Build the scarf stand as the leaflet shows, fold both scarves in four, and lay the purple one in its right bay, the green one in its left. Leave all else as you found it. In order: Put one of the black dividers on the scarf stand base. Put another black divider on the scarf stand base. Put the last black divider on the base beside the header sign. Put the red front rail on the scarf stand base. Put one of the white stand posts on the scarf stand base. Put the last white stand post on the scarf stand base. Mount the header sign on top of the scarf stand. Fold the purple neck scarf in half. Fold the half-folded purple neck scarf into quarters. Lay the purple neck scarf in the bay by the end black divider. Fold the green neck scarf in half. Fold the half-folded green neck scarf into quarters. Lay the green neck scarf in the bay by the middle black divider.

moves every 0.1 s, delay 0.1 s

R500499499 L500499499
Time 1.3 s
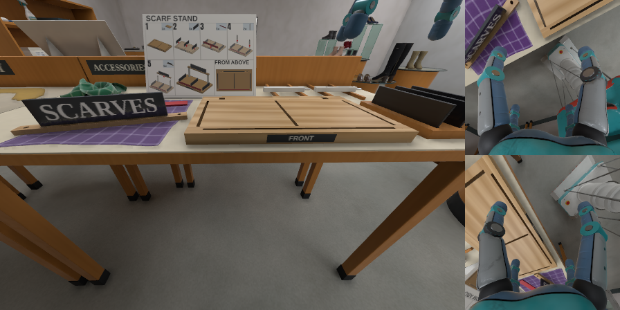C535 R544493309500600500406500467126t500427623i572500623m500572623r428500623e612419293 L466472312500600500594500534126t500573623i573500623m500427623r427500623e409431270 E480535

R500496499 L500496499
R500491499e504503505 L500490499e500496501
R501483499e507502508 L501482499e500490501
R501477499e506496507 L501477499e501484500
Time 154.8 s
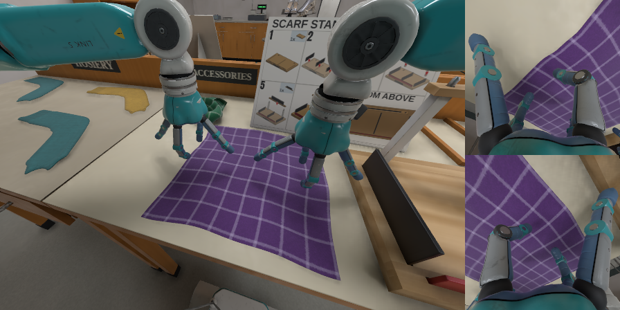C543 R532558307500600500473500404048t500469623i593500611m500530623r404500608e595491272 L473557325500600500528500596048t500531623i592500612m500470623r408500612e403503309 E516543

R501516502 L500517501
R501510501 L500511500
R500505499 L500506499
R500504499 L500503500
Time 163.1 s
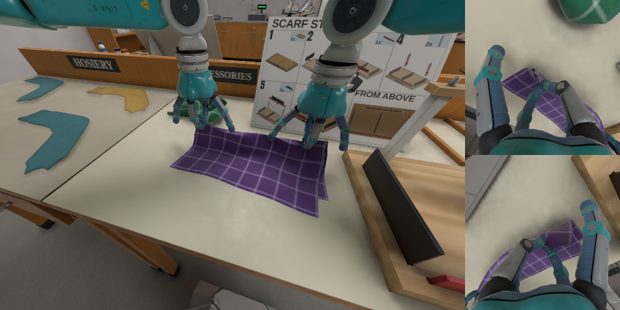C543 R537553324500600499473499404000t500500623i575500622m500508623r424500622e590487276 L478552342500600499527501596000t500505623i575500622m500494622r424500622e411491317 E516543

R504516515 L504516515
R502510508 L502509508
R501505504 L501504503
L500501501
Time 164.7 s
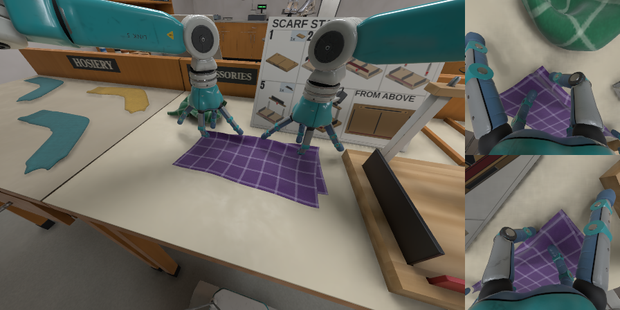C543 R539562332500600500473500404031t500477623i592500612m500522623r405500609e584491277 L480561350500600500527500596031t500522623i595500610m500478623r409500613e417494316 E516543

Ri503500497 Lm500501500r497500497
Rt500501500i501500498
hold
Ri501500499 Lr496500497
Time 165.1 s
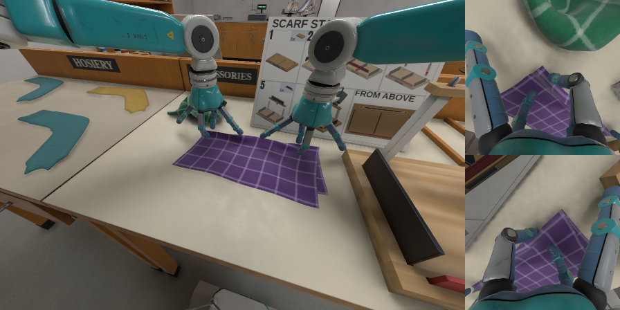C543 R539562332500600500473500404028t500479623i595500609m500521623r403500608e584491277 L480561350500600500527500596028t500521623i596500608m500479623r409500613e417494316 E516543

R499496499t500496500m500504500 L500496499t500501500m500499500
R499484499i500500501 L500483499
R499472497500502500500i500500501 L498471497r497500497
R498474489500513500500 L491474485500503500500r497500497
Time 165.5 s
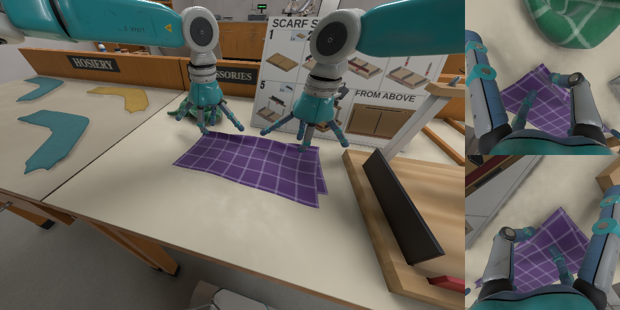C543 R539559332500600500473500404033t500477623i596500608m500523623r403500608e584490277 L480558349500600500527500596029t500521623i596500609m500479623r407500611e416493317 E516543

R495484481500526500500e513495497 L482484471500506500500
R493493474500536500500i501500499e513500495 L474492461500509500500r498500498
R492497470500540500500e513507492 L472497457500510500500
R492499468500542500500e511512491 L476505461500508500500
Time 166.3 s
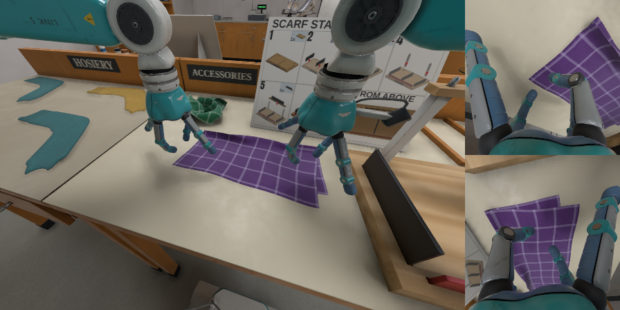C543 R533552310500600500403500474036t500475623i595500609m500524623r403500608e594492272 L465555327500600500543500590030t500522623i596500609m500478623r408500612e395491311 E516543

R492500470500541501500 Lr498500498
R493505475500534500500
R495510481500526500500
R497512489500515500500
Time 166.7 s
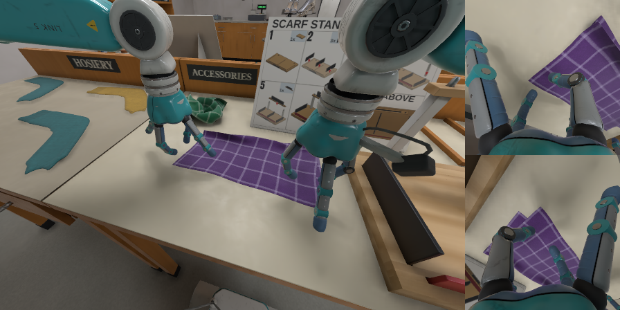C543 R530554298500600500404500529036t500475623i595500609m500524623r403500608e596500268 L465556327500600500543500590030t500522623i596500609m500478623r410500614e395492311 E516543

R499510495 Lr496500497
R500505499
hold
Lr497500497
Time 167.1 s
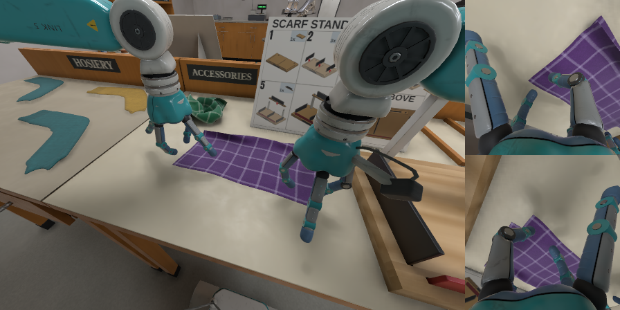C543 R530557296500600500407500537036t500475623i595500609m500524623r403500608e596503266 L465556327500600500543500590030t500522623i596500609m500478623r407500612e395492311 E516543

Lr497500497
Lr497500497
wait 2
R500504499 L500504500
R501513499 L500514502
R501518498 L500519502
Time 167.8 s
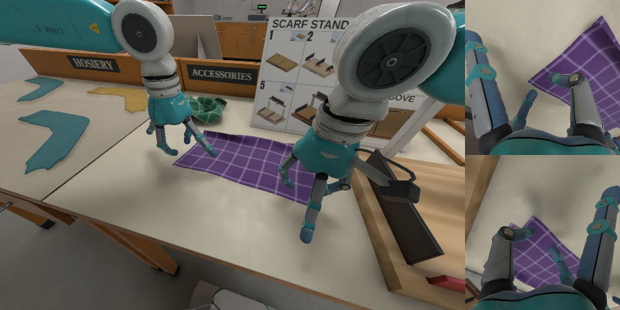C543 R530559296500600500407500537036t500475623i595500609m500524623r403500608e596504265 L466558327500600500543500590030t500522623i596500609m500478623r407500611e396492311 E516543

R500515499 L499516501
R500510499 L499511500
R500506499 L500506499
L500504500
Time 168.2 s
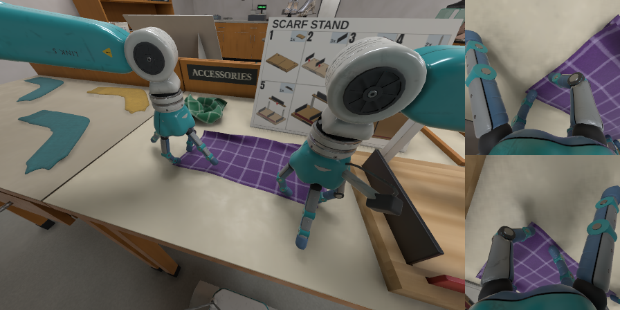C543 R530564297500600500407500537035t500476623i595500609m500524622r403500608e595506264 L465564328500600500543500590030t500521623i596500609m500478623r407500611e397496310 E516543

R501504499i501500499 L500504500t500501501
R501503499t500503499i499500500m500496499r501500501 Lt500501501
R501502499t500507498i497500502m500490497r504500503 L499503499t500498500i499500501m500505499r498500498
Rt500508497i495500504m500488496r507500505 L499502499t500495498i496500503m500510497r501500500
Ri495500504m500491497 Lt500494498i494500505m500511496r503500503
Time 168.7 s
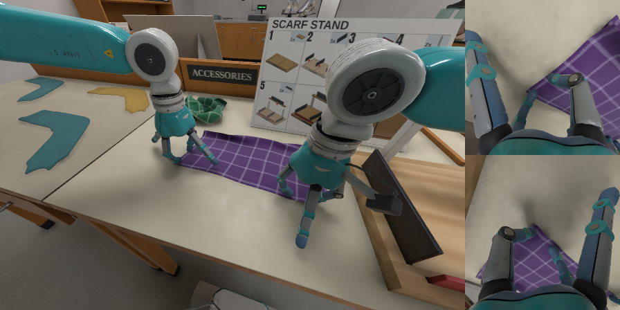C543 R530564296500600500407500537029t500479621i593500612m500521621r405500609e595506264 L466564328500600500543500590026t500520622i596500609m500480622r407500611e397496310 E516543

Rt500511495i498500501m500483491r505500504 Lt500487494m500519490
R500500500t500520489m500473481r505500503 L499501498t500479487i495500504m500528479r502500501
R500501500t500523485i499500500m500471476r506500504 Lt500477483i495500504m500529474r503500502
R499501499t500518488m500478482r506500504 L500500499t500481486i494500504m500524479r505500503
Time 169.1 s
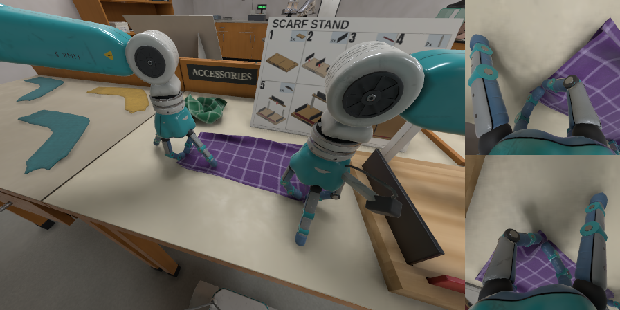C543 R530565296500600500407500537005t500489617i586500616m500507615r411500614e595506264 L465565328500600500543500590001t500509618i591500613m500495616r411500614e397496310 E516543

R499501499i501500499m500477482r506500503 L499501500r506500504
R500502499t500518487i501500499m500476481r506500503 L499502500t500481486i497500502m500525479r506500504
Rt500520486m500475479r506500503 L499503500t500479484i496500502m500526478r506500503
Rt500522485m500474478 L499503500500500501500t500478484i496500503m500527477r504500502
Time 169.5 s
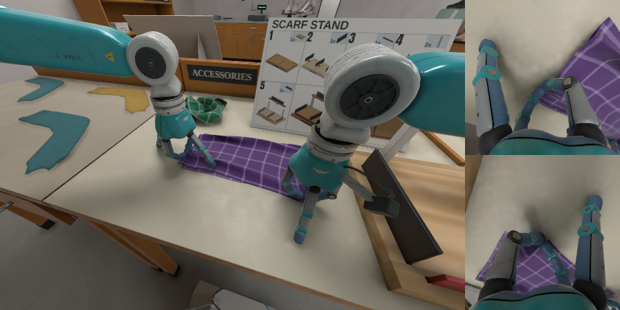C543 R530565297500600500407500537000t500492618i583500619m500504614r419500619e595507264 L466566328501600500543500590000t500507618i585500617m500496615r416500618e397496310 E516543

Rt500523484m500473477 Lt500477483m500528476
Rt500523483m500472476r504500502 Li497500501m500529474r504500502
Rt500524482m500471475 Lt500476482i502500499m500530473
Li502500498m500531472
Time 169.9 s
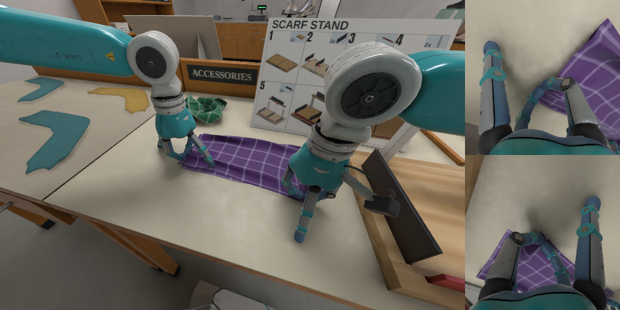C543 R530565297500600500407500537000t500492619i581500620m500504616r422500620e595507264 L466565328500600500543500590000t500507619i581500620m500495617r420500620e397496310 E516543

Rt500525481m500470473 Lt500476481i499500500r503500501
Li501500499m500532470r503500501
Rt500524480m500469472 Lt500477480r503500501
Rm500469471
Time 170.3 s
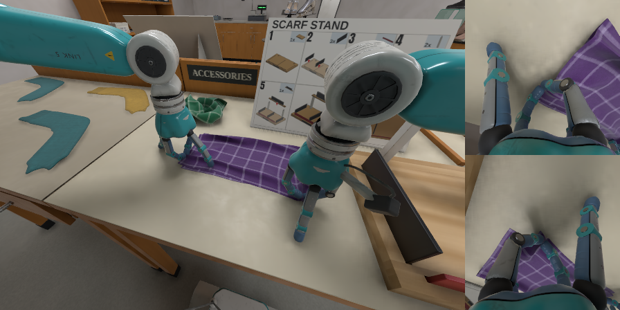C543 R530565297500600501407500537000t500493620i581500620m500505617r424500621e595507264 L466565328500600500543500590000t500506620i579500621m500495618r422500621e397496310 E516543

hold
R501502499t500524480 L499501500
R501495500 L499494500
R501487502 L501486501
R501481505t500525479m500469470 L503480502t500476479
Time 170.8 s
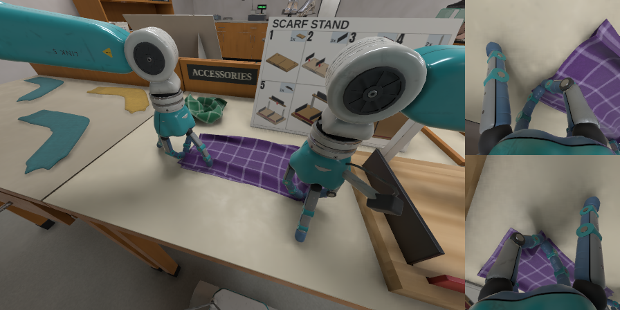C543 R530563296500600500407500537000t500493620i581500620m500505618r424500621e595506264 L466563328500600499543501590000t500507620i580500621m500496618r424500621e397496310 E516543

R501479506 L504477502
R501480508 L505478502
R500483507 L505481502
R500488504 L503487501
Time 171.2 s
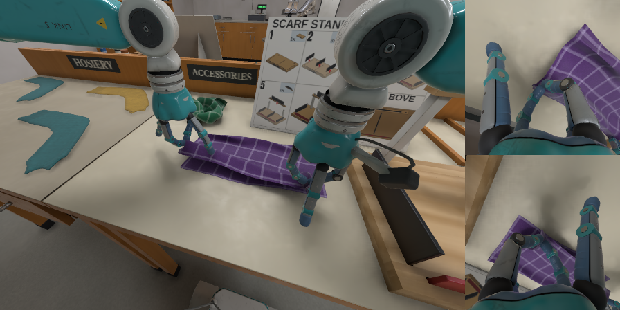C543 R531555300500600500407500537000t500493620i581500620m500504618r424500622e595502266 L468555329500600500543500590000t500507621i580500621m500497618r424500622e398492312 E516543

R500492502 L501492500t500473477m500528471
hold
hold
hold
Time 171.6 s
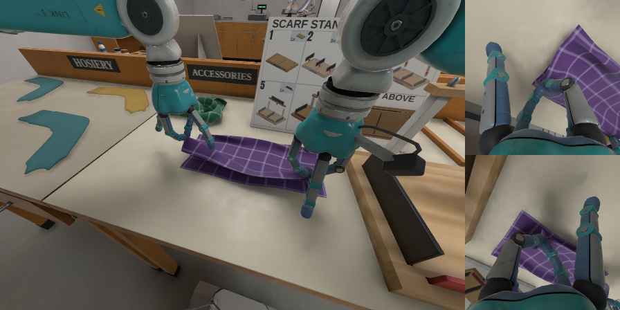C543 R531553301500600500407500537000t500493620i581500620m500504618r424500622e595500267 L468552329500600500543500590000t500508621i580500621m500498617r424500622e398490313 E516543

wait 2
R508487510500501500500 L505490507
R517476522 L510483514
R520471528 L512480518
R519473528 L511481518
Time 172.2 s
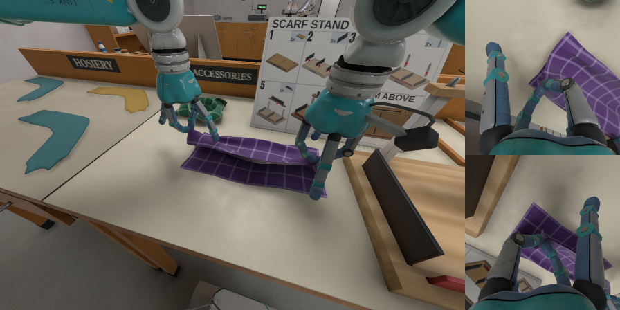C543 R536547307500600500407500537000t500493620i581500620m500504618r424500622e597497268 L471548333500600500543500590000t500508621i580500620m500498617r425500622e400489314 E516543

R517475529 L509482520
R514478530 L508484521
R512481528 L506487521
R509486522 L505490517
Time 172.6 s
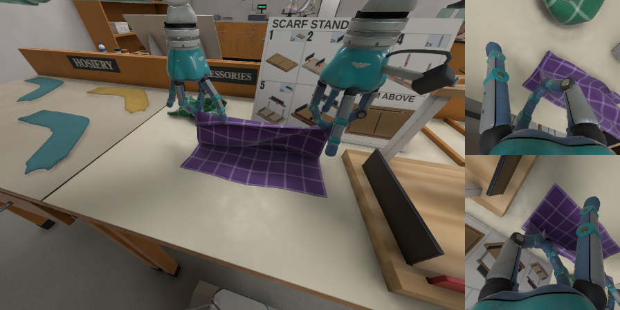C543 R542537320500600500407500537000t500493620i581500620m500504618r424500622e597489272 L475541342500600500543500590000t500508621i580500620m500498617r425500622e406485317 E516543

R502499500 L500499501
R496511478 L495508484
R493518467 L493514476501500500500
R493520468 L494515476
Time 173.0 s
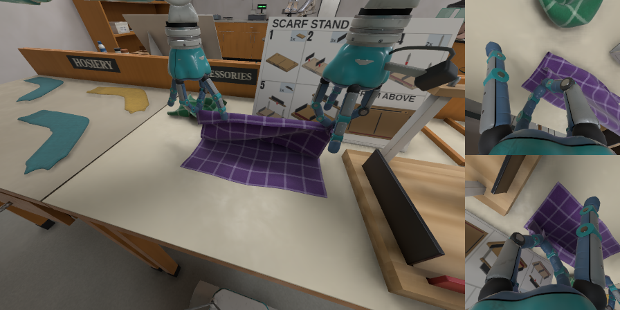C543 R543539318500600500407500537000t500493620i581500620m500504618r424500622e597489272 L474542341500600500543500590000t500508621i580500620m500498617r425500622e407485317 E516543

R494522474 L495516480
R496523480 L495518484
R496524483 L495519486
R496525485 L496519487
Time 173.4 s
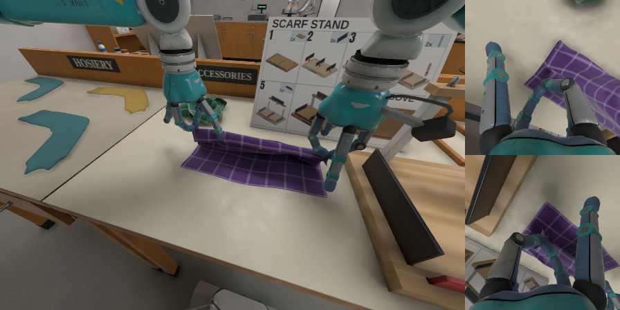C543 R541549308500600500407500537000t500493620i581500620m500504618r424500622e600496267 L472550333500600500543500590000t500508621i580500620m500498617r425500622e403489315 E516543

R496526486 L497520488
R497524487 L497519489
R498518490 L497514491
R499510493 L499507495
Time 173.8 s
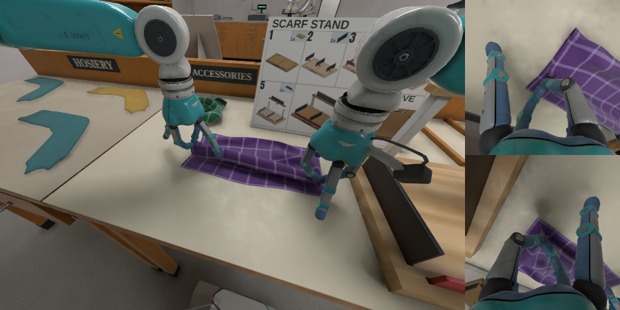C543 R539560302500600500407500537000t500493620i581500620m500504618r424500622e600502263 L471559328500600500543500590000t500508621i580500620m500498617r425500622e401494313 E516543

R499503497 L499502497
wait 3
R500499499
L500499500
hold
hold
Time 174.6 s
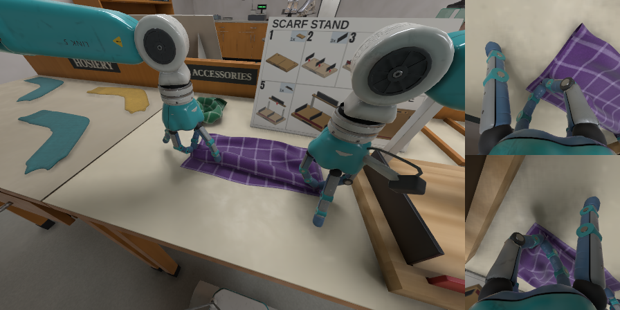C543 R539562301500600500407500537000t500493620i581500620m500504618r424500622e600504262 L471561328500600500543500590000t500508621i581500620m500498617r425500622e401495312 E516543

R499497497 L498494494
R499495494 L497490489
R499495493 L496491487
R499497493 L496494487
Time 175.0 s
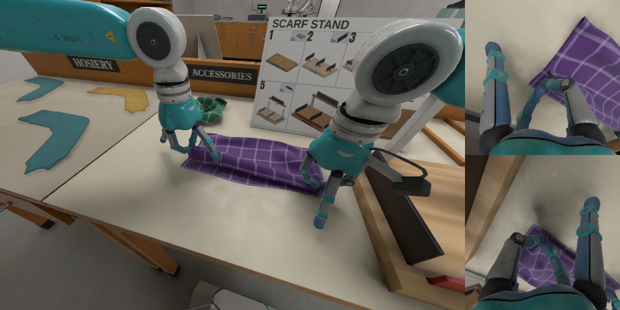C543 R538561300500600500407500537000t500493620i581500620m500504618r424500622e600504262 L470559326500600500543500590000t500508621i581500620m500498617r425500622e400494312 E516543

R499499495 L497499489
R499501497 L498503493
R500503499 L499506499
R501503501 L501507504
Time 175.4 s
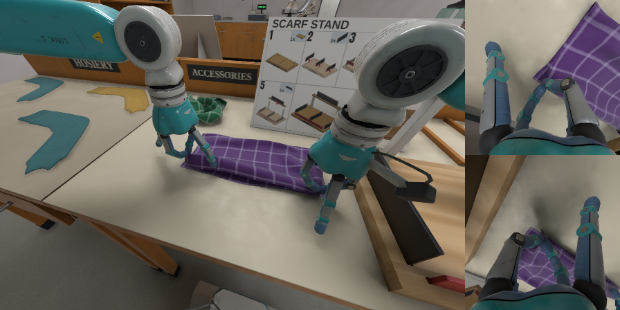C543 R538561298500600500407500537000t500493620i581500620m500504618r424500622e601504262 L469559321500600500543500590000t500508621i581500620m500498617r425500622e398495311 E516543

R501502502 L502505505
R500501501 L501502504
L500500502
hold
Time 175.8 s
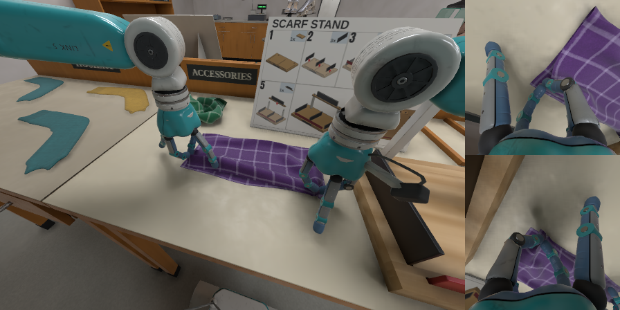C543 R538562299500600500407500538000t500493620i581500620m500504618r424500622e600505262 L470561323500600500543500590000t500508621i581500620m500498617r425500622e399496311 E516543

hold
Rt500525479 Lt500474478m500528472
Rt500517487m500477482r495500498 Lt500481485i506500496m500520483r495500498
Rt500501498i509500494m500498498r486500492 Lt500498497i512500491m500500499r486500492
Rt500488502i514500489m500514504r484500490 Lt500510501i511500492m500483505r484500491
Rt500486503i513500490m500518505r486500491 Lt500512502i514500489m500480506r486500491
Rt500487503m500518505r490500492 Lt500513503m500480506r490500492
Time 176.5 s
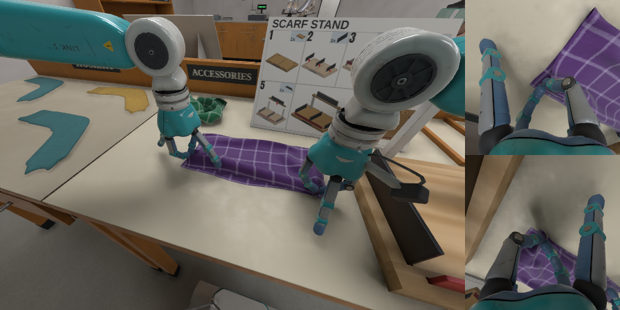C543 R538562299500600500407500537002t500490620i587500616m500506618r414500616e600505262 L470561324500600500543500590001t500510621i587500616m500496618r414500616e399496311 E516543

Rt500495501m500509502 Lt500506502m500491503
Ri505500496m500502501 Lt500501500i503500497
Ri502500498 Lr497500497
Ri503500497r498500498 Lm500501500
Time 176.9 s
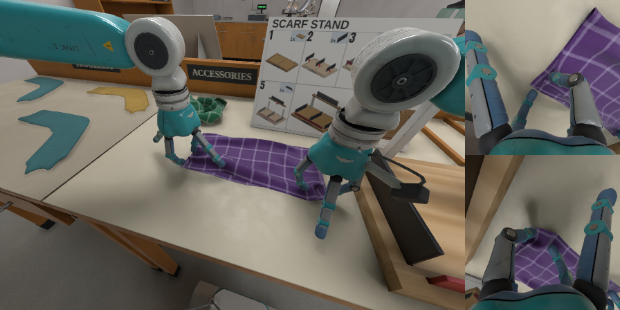C543 R538562299500600500407500538030t500479623i593500611m500522623r407500611e600505262 L469561324500600500543500590030t500521623i596500608m500478623r407500611e399496311 E516543

Ri503500497r498500498
Ri502500498r498500498
Rr496500496
hold
R500497499t500496500i502500498m500504500 L500496499
R499486500t500489500i502500498m500511500 L498484499
R499475505t500490500i502500498 L496472500t500504500m500496500
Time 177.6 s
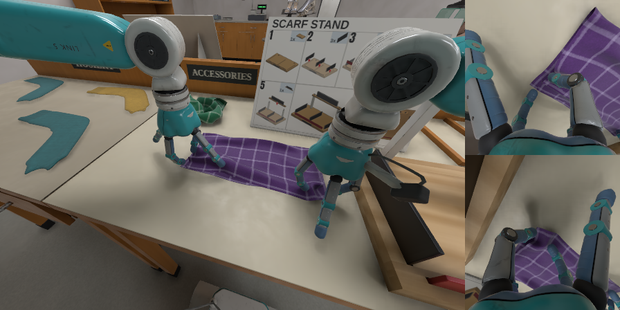C543 R538562299500600500407500537029t500479623i592500612m500521623r408500612e600505262 L470561324500600500543500590028t500521623i596500608m500479623r407500611e399496311 E516543

R500475522 L491470511
R499481539 L486474526
R486488541500498500500i504500497 L482479539
R471493533500496500500r498500498 L480482546
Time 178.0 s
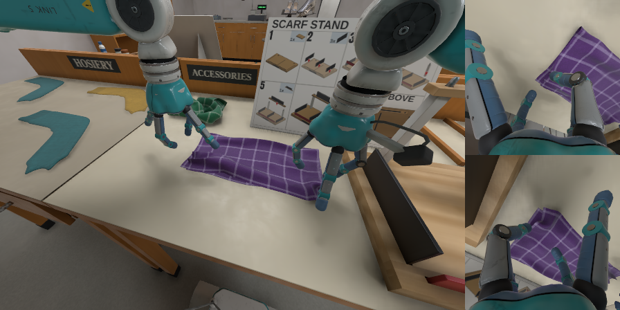C543 R538553308500600500407500537050t500468623i590500614m500531623r408500612e598499267 L466550329500600500543500590035t500524623i597500608m500476623r407500611e396489312 E516543

R458498523500495500500 L478482548
R450501517501495500500i503500497 L478482549
R450504515501494499500i503500497r498500498 L480485549
R456506514501495499500i503500497 L484488548500502500500
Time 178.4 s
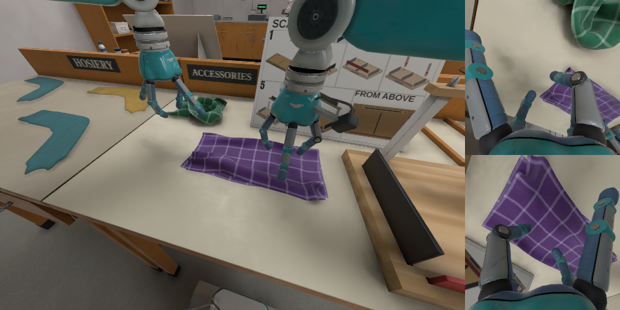C543 R521553319499600499405500531050t500468623i594500611m500532623r409500613e579497276 L457542350500600500543500590036t500525623i597500608m500475623r407500611e394482313 E516543

R473509510501497500500 L491494548500512500500
R491510506 L498500546500521500500
R500506503 L504504539501522500500
R500502500 L506505530501519500500
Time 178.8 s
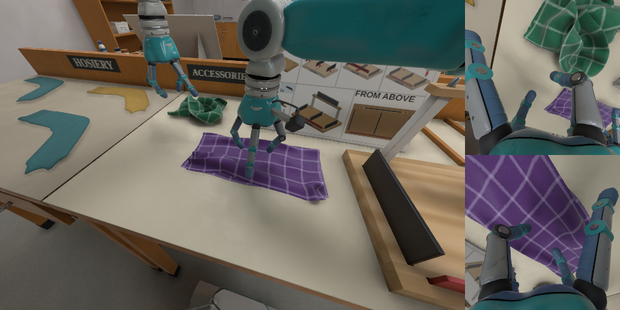C543 R509557324500600500404500526050t500468623i593500611m500532623r410500614e565496278 L453540370500600499557501582036t500525623i597500608m500475623r407500611e404480318 E516543

L503503516501511500500
hold
hold
hold
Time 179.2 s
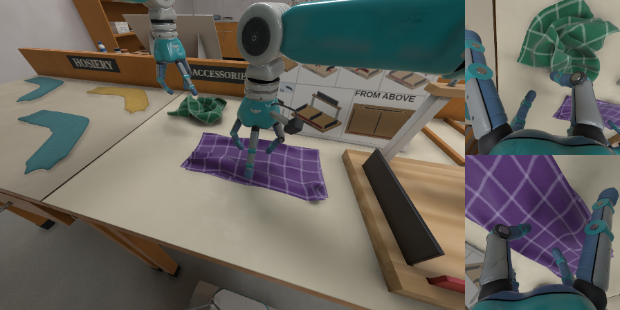C543 R509557324500600500404500526050t500468623i593500611m500532623r410500614e564496278 L454542379500600499571500571036t500525623i597500608m500475623r406500611e413480320 E516543

hold
R501500499
R501507499
R502515499
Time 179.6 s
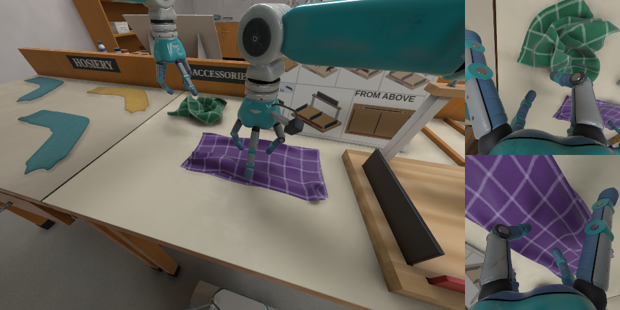C543 R509558324500600500404500526050t500468623i593500611m500532623r410500614e564497278 L454542379500600500570500571036t500525623i597500608m500475623r406500611e412480320 E516543

R501516498
R501512499
R500506499
R501504499
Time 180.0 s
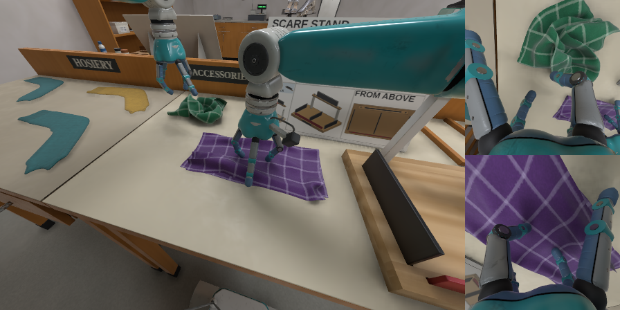C543 R509564324500600500404500526049t500468623i593500611m500531623r410500614e563499277 L454542379500600500570500571036t500525623i597500608m500475623r406500611e412480320 E516543

hold
hold
R501502499m500502501 L500499500
Rt500504500m500498501r494500494
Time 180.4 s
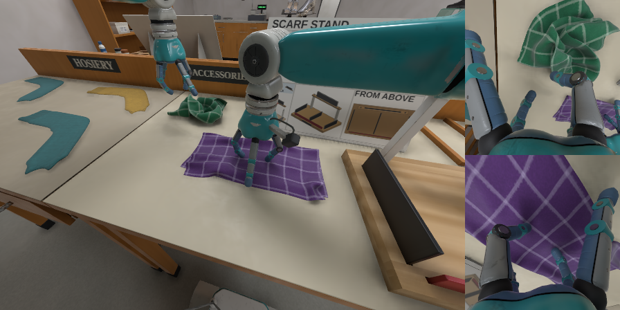C543 R509564325499600500404499526049t500468623i593500611m500531622r410500614e563500277 L454542379500600500570500571036t500525623i597500608m500475623r406500611e412480320 E516543

Rm500497501
Rt500504500
Rt500504500m500496501
Rt500504501
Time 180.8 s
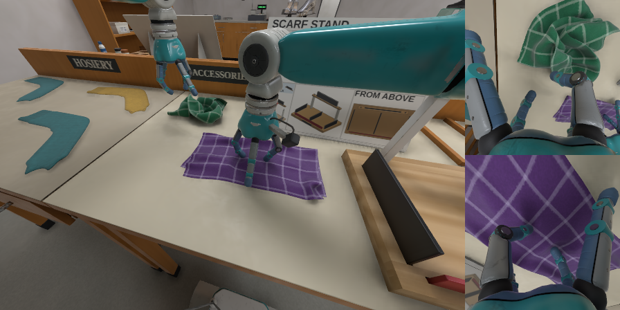C543 R509564325499600500404499526044t500472623i593500611m500529622r408500612e563500277 L454542379500600500570500571036t500525623i597500608m500475623r406500611e413480320 E516543

Rt500504501m500496501
Rt500505500m500496501
Rt500506500m500496501
Rt500506500m500496501
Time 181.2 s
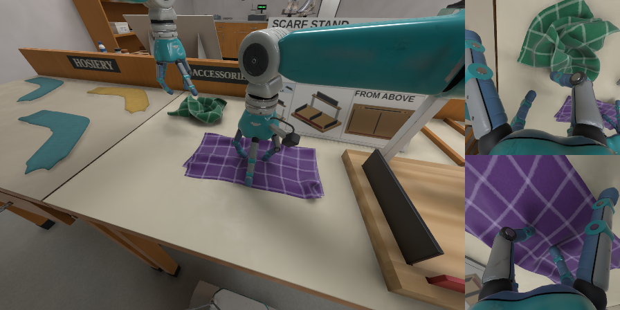C543 R510564325500600500404500526034t500477623i593500611m500524623r408500612e563499277 L454542379500600500570500571036t500525623i597500608m500475623r406500611e413480320 E516543

R501502499t500505500m500496500
Rt500505500m500496500
Rt500505500m500496500
Rt500505500m500496501
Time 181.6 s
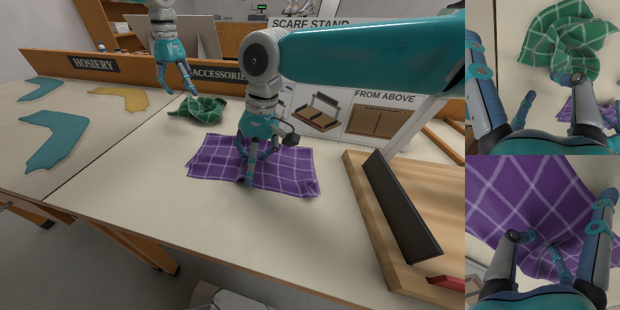C543 R510564325500600500404500526022t500484623i594500611m500519623r408500612e563499277 L454542379500600500570500571036t500525623i597500608m500475623r406500611e412480320 E516543

Rt500505500m500496501
Rt500505500m500496500
Rt500505500m500496500
Rt500505500m500496500
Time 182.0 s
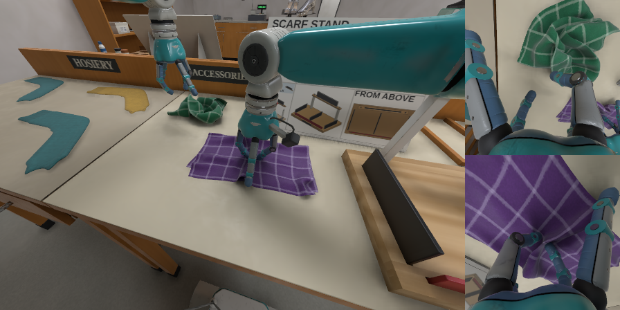C543 R510564325500600500404500526011t500490623i594500611m500514623r408500612e563499277 L454542379500600500570500571036t500525623i597500608m500475623r406500611e413480320 E516543

Rt500504500
Rt500504500m500496500
Rt500504500
Rt500499500m500496500
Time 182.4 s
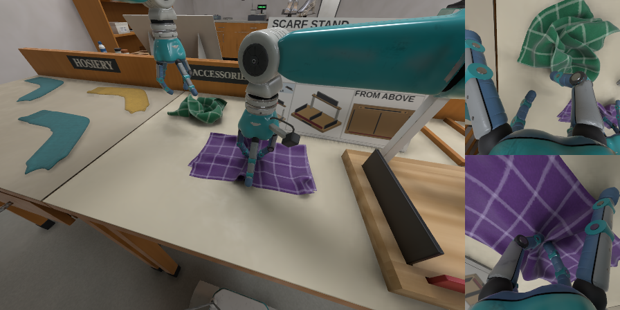C543 R510564325500600500404500526003t500494623i594500611m500511623r408500612e563499277 L454542379500600500570500571036t500525623i597500608m500475623r406500611e412480320 E516543

Rt500501500m500499500
Rt500513492i501500499m500482489r497500498
Rt500525482i499500501m500468474r499500500
Rt500530472i496500503m500461459r503500502
R501501498i495500504m500461461r506500505
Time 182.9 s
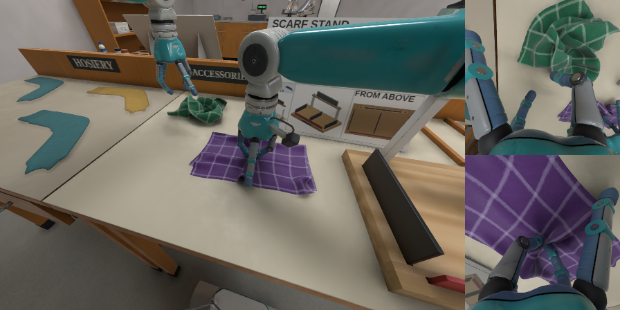C543 R510564325500600500404500526000t500496623i593500611m500509622r407500611e563499277 L454542379500600500570500571036t500525623i597500608m500475623r406500611e413480320 E516543

Rt500529473i495500504m500462461r506500504
Ri494500504r503500502
Ri496500503r502500501
Rr504500503
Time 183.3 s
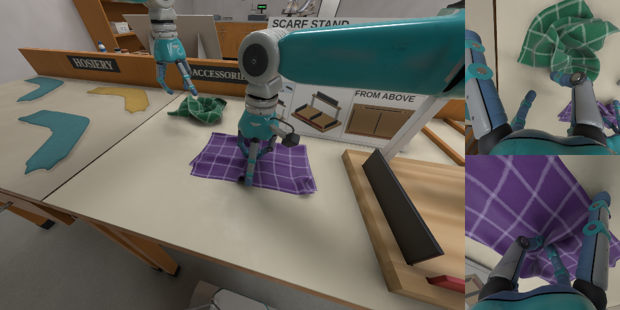C543 R509564324500600500404500526000t500497622i587500616m500509622r414500617e563499277 L454542379500600500570500571036t500525623i597500608m500475623r406500611e412480320 E516543

Ri497500502r505500503
R500497499500500500500i499500501r504500502
R500488499r501500500
R501477499r501500501
